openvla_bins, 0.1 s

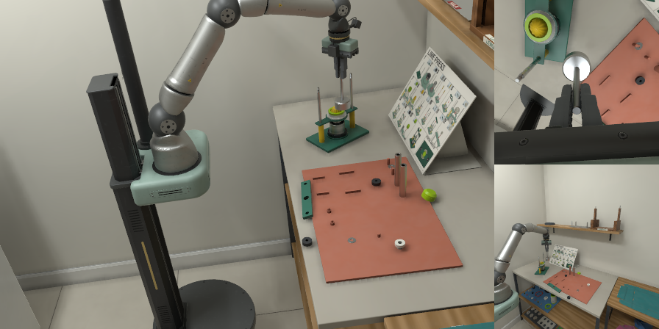R 310 -298 1839, 13 83 54, 73 28 -62, 9. Base. Camera 1086, -13 -83 -54

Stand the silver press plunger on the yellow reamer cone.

126 119 147 127 127 127 0 128 128 128
